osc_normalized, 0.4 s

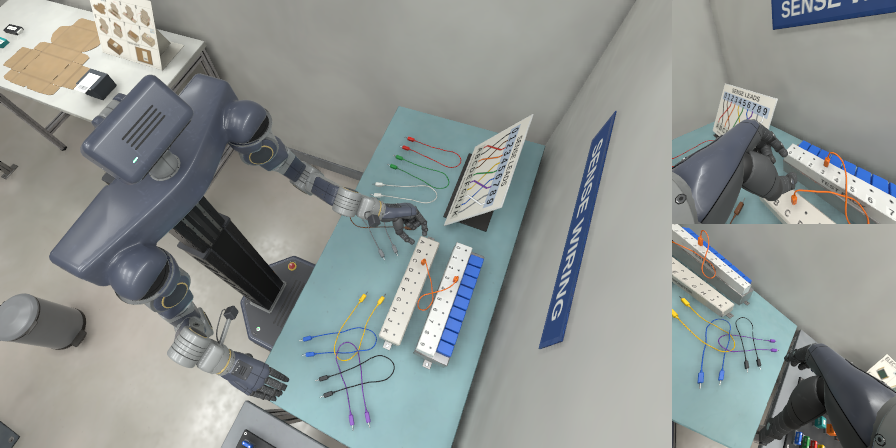R 321 -281 234, 0 0 -100, 100 0 0, 96, tips 15 -12 123, 21 106 124, 4 106 125, -13 107 122, -28 104 102. L 545 221 237, 59 -24 -77, -56 -81 -19, 14, tips 15 -27 124, 15 -68 126, 6 -43 74, -10 -40 66, -22 -39 59. Base. Camera 623 -216 1222, -28 35 -89, 89 43 -12

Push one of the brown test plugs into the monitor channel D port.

[0.000, 0.000, 0.000, 0.000, 0.000, 0.000, -1.00, 0.000, 0.000, 0.000, 0.000, 0.000, 0.000, 0.000, 0.000, 0.000, 0.000, 0.000, 0.000, 0.000, 0.000, 0.000, -0.013, -0.001, 0.002, -0.178, 0.037, 0.411, 0.71, 0.000, 0.000, 0.000, 0.000, 0.000, 0.000, 0.000, 0.000, 0.000, 0.000, 0.000, 0.000, 0.000, 0.000, 0.000, 0.000, 0.000, 0.000]
